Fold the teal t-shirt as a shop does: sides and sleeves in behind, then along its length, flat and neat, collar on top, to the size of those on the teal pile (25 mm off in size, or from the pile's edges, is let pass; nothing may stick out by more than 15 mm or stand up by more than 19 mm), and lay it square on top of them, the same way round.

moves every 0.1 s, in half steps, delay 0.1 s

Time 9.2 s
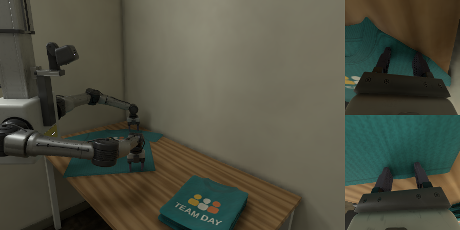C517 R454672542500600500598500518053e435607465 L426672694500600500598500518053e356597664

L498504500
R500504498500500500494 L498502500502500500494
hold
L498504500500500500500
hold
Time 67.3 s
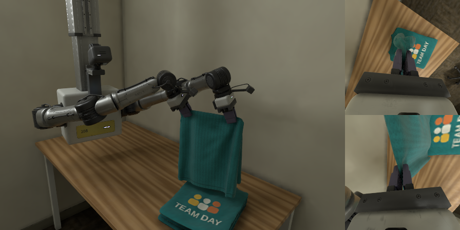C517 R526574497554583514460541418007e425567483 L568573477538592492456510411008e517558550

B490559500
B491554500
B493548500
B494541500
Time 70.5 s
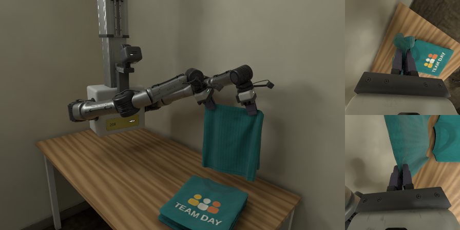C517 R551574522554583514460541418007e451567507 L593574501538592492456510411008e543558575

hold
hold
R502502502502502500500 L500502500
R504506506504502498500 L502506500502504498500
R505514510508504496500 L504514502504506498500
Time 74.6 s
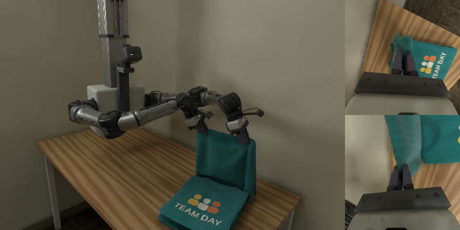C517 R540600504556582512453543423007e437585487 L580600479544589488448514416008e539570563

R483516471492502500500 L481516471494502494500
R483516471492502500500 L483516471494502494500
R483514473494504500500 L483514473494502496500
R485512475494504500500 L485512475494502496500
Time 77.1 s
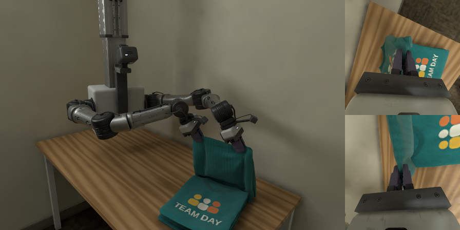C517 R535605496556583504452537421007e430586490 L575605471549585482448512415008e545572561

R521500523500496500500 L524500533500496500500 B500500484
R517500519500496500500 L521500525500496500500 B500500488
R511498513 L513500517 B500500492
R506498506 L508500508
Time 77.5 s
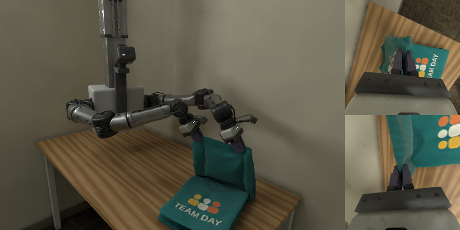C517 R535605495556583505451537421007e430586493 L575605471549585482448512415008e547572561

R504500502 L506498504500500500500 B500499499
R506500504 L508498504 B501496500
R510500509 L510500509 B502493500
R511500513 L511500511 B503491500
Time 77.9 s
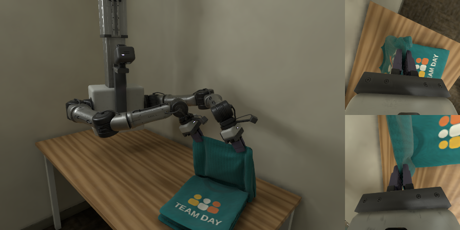C517 R535605496556583504451537421007e430586493 L575605471549585482448512415008e547572561

R515500517 L515500515 B504489500
R519498519 L519500519 B504487500
R521498519 L521500519 B505486500
R519500519 L519500519 B505486500
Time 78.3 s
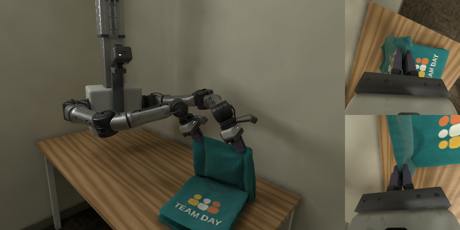C517 R535605496556583504451537421007e430586492 L575605471549585482448512415008e546572560

R519500515 L519498517 B504486500
R517498517e515490517 L519498517 B504488500
R515500517e511488515 L515500515 B504490500
R513500511e511494513 L512500509 B502493500
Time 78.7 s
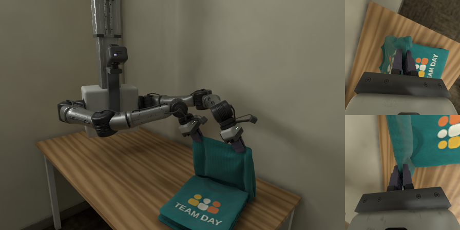C517 R534605495556583504451537421007e429584492 L575605471549585482448512415008e544572560

R508500506 L508500506 B501495500
hold
hold
hold
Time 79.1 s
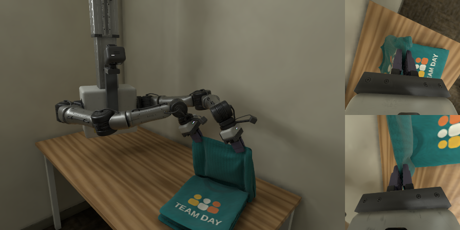C517 R534605495556583504451537421007e429584492 L575605471549585482448512415008e544572560

hold
hold
hold
hold
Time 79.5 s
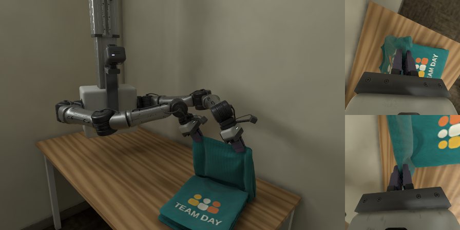C517 R534605495556583504451537421007e429584492 L575605471549585482448512415008e544572560

hold
hold
R498502498 L498502498
R496504496 L496504496
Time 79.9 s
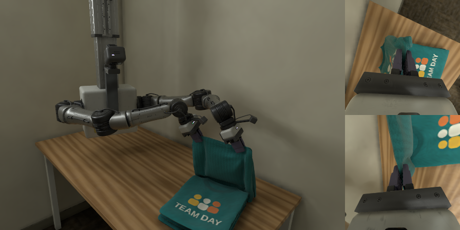C517 R534605495556583504451537421007e429584492 L574605470549585482448512415008e544572560

R495508490 L495508490
R491514484498502500500 L493512486
R487520477 L489518479498500502500
R485522475496500500500 L485524475
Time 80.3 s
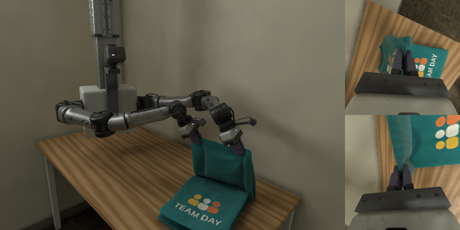C517 R533608492556583503451537421007e427586490 L573607468549585482448511415008e542574557

R483526473496500500500 L481528471498502500500
R482528469 L482528469498502500500
R480530469498502500500 L480528467
R480528467496502500500 L480530469498500502500
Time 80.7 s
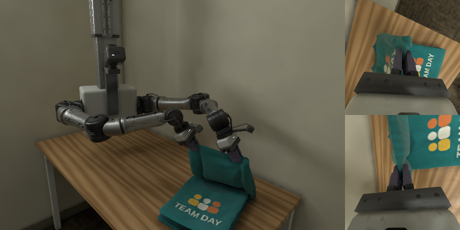C517 R528614485556583501451535420007e423590485 L568614460548585481448510415008e539577552

R480528469 L480528469
R482530467496502500500 L484528469496500502500
R482530469 L482530467
R480528469496500500500 L482530469
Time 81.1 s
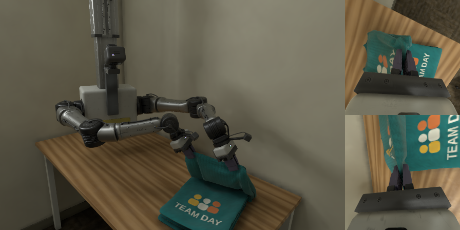C517 R525620479557582499450533420007e418594481 L565619455547586479448508415008e535581546

R480528469496500500500 L480528467498502500500
R480528467496502500500 L480528467
R482530467496502500500e479510485 L482528469498502502500
R482530469 L482528469
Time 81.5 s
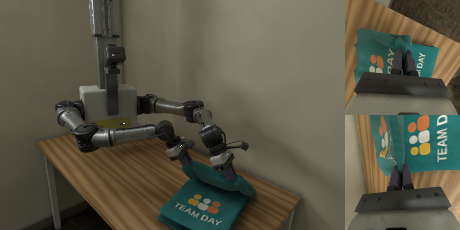C517 R520627472557582496450531419007e413598478 L561626447547586478448507415008e530585539

R481526471496500500500 L482526469496500502500
R483524471 L483526473
R487518477498502500500 L487520477
R489516481498502500500 L489516481
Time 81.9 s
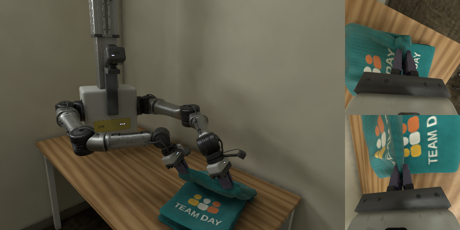C517 R517631467557582495450530419007e410600476 L557631442546586477448506415008e525588534

R493510490 L493510488
R496506494 L496506494
R498502496 L500502498
L500500498
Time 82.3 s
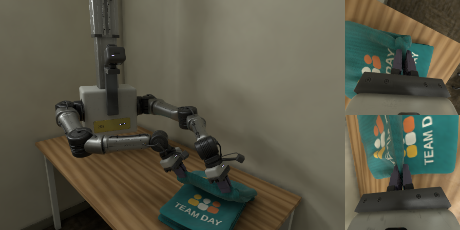C517 R516633466557582495450530419007e409602475 L556633441546586477448506415008e523590532

hold
hold
R500498500 L502500500
R506498504 L508500506498500500500 B500500498
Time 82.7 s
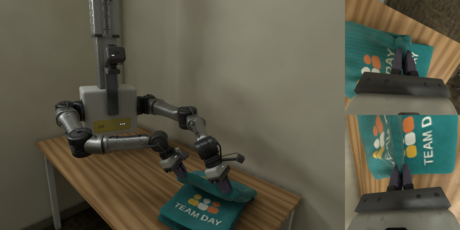C517 R516633466557582495450530419007e409602475 L557633441546586477448506415008e522590532

R513500513498498500500 L517500517498498500500 B500500493
R521500519498496500500 L527498525500496500500e525486521 B500500488
R527500525500494500500 L530500532500494500500e529486524 B500500484
R529500526500492500500 L534498536500494502500e536494534 B500500482
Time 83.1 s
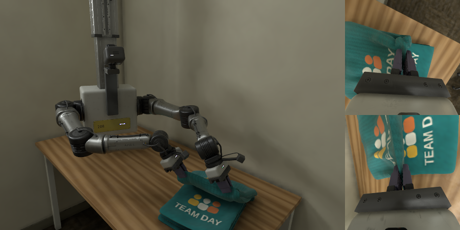C517 R516633466557582494450530419007e409601478 L557633441546586477448505415008e526588533

R531500526500492500500 L534502538500494502500e537498530 B500500481
R527498523500494500500 L532498534498494500500e533496526 B500500483
R521500519 L525502525500496500500 B500500487
R511498511 L515498513 B500500493
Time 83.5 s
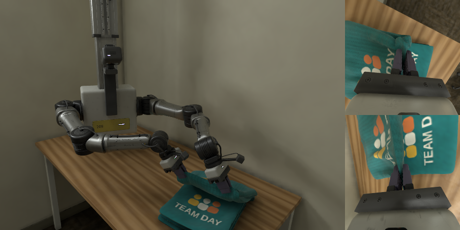C517 R516633465557582495450530419007e409601481 L556633441546586477448505415008e529587533

R506500504 L508500506
R506500504 L508500504 B501498500
R508500508 L510500509 B502496500
R509500510 L510500509498500500500 B503493500
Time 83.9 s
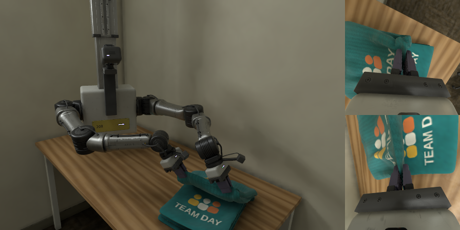C517 R517633466557582494449530419007e410601481 L557633441546586477447505415008e530587533

R513498511 L511498513 B504490500
R517498515 L517498517 B505488500
R519498519 L519500519 B505487500
R521500521 L521500519 B506487500
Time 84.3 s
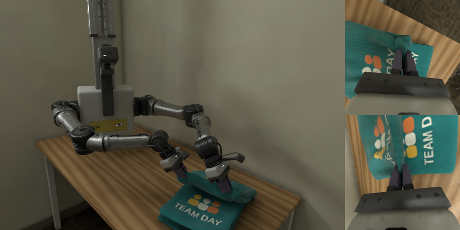C517 R516633466557582494449530419007e409601481 L557632441546586477448505415008e530587533

R521500521 L521500519 B506486500
R521500519 L523498517 B506486500
R517500517 L519500519 B505487500
R517500515 L517502517 B505489500
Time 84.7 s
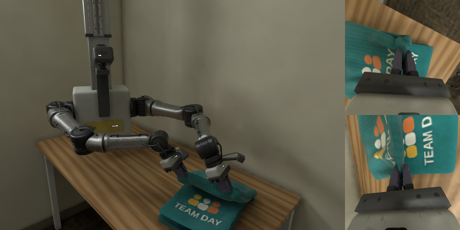C517 R516633465557582494449530419007e409601480 L556632441546586477448505415008e529587533

R515500515500498500500 L515500515 B504491500
R511498511 L512500509 B503493500
R506498506 L508498506 B502496500
R502500502
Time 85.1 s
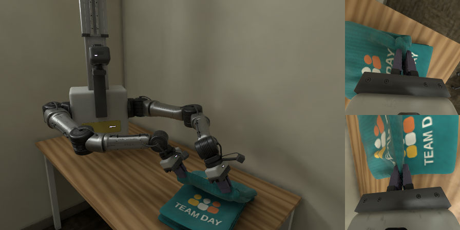C517 R516633465557582495450530419007e409601479 L556633441546586477448505415008e529587533

hold
hold
R500500500
hold
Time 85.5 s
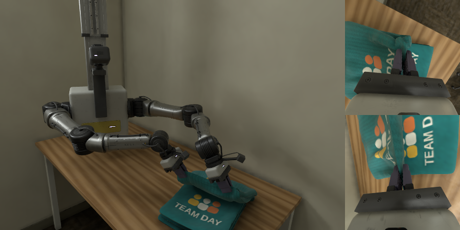C517 R517633466557582495450530419007e409601479 L557632441546586477448505415008e529587533

hold
hold
hold
R498502498 L498502498
R498504496 L498502496
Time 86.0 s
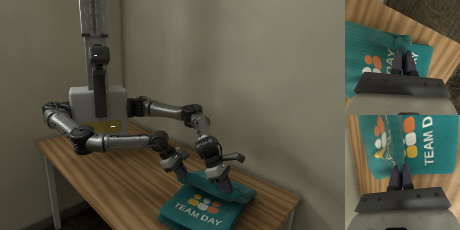C517 R516633466557582495450530419007e409601479 L557633441546586477448505415008e529587533

R496506492 L496506492
R495508490 L495508490498500498500
R491512486498500500500 L491514486
R489516481 L489516481496502498500
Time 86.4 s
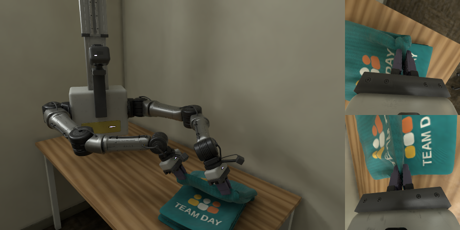C517 R515635464557582495450530419007e408602478 L556634439547585476448505415008e527588531

R487520479498502500500 L487518479496502496500
R485520477498502500500 L487520477
R485520477 L485522477498500496500
R485520477496500500500 L485522475496502496500
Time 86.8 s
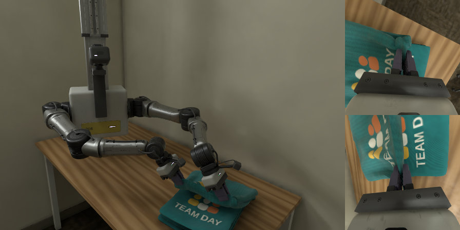C517 R512639458557582493450529418007e406605477 L552639434549583475448505415008e524591527

R487520477 L487520477496502496500
R487520477 L487520477
R485520477498502500500 L487520477498500496500
R485520477 L485520475496500496500
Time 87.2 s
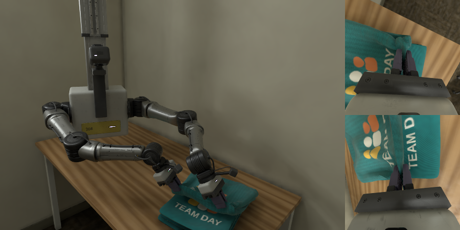C517 R509644454558581492450528418007e403607475 L550643429552581473448505415008e520594523

R485522477498500502500 L485522477496500496500
R487522477498500502500 L485522477496502496500
R487520477 L487522477
R485520477496502500500 L487520477498502498500
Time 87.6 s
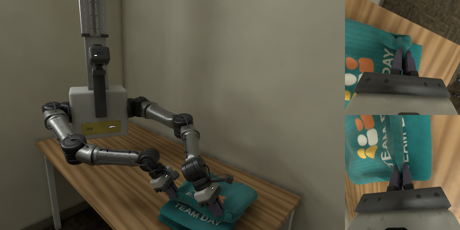C517 R507648450557582491450527418007e401610474 L547648425553580472448505415008e515597518

R485518477 L487520479498500496500
R487518481 L487516481496500496500
R491514484498500500500 L491514484
R493512488 L495512488498502498500
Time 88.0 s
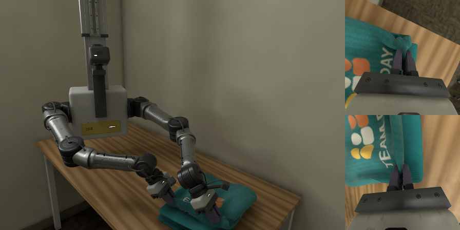C517 R504651446557581490449526418007e399612473 L545651421555578471448505415008e510600515

R495508490 L495510490
R494506492 L494508492
hold
hold
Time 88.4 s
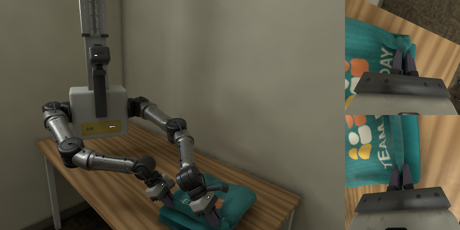C517 R504652445558581490450526418007e399612473 L544652420556578471448506415008e508601513

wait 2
R494498500 L494502500
R492492502 L492498502500500500500
R490492501 L490496499
R490494499500500500527 L490496499502500500526
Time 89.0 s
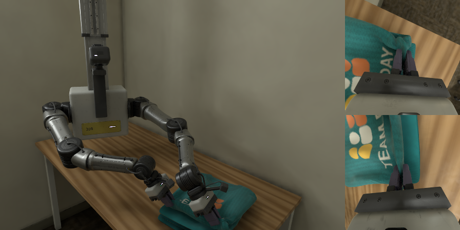C517 R503651445558581490449526418007e397612472 L543651420556578471448506415008e509600514

hold
hold
R500500502
hold
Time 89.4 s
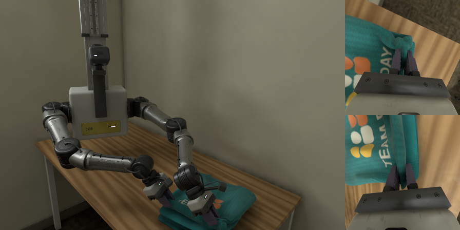C517 R502651445558581490449526418032e397612471 L542651420556578472448507415026e508600513

hold
R500498500 L498500500
R498494496 L496496496
R494490494 L494490494
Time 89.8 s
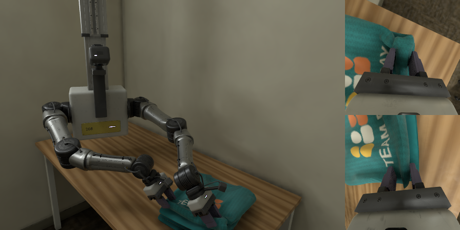C517 R502651445558581490449526418034e396612471 L542651420556578472448507415034e508600513

R489484489498500502500e491482490 L489484489
R487480487 L487478487498500500500
R485474487496500502500 L485474487
R483470489496500502500 L485468489498500502500
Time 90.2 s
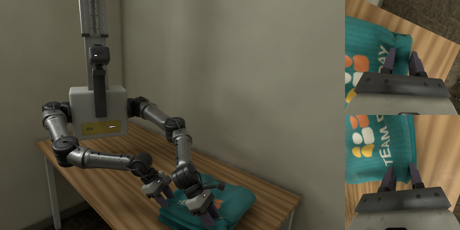C517 R499646442557582488449524417034e394609469 L540646418556578471448506415034e506598512

R484462497496500504500 L482460495498500504500
R484458501496500504500 L484456499500500504500
R490470501 L492466502500500504500
R492488502 L498478502
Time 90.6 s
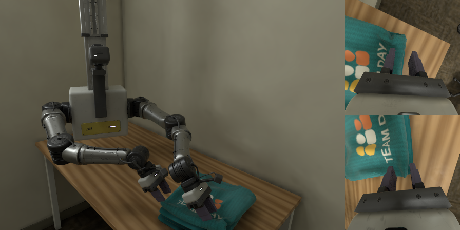C517 R496639442555582486449520417034e391604466 L537639417554579470447504415034e507594512

R494496506e496500496 L500478502502500502500e500480500
R491494510498500500500e486496493 L500466504502500504500
R487492511e483492489 L500450506502500506500
R483492513498500502500 L501442512502498506500
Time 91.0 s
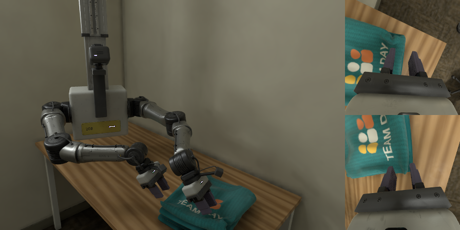C517 R495638443555582485449520416034e388604465 L536633418552580471447503415034e508589513

R483494521 L501436516502500506500
R483496525 L505438522504500508500
R482498529498500502500 L507440528504500508500
R482500531 L506442532502500506500
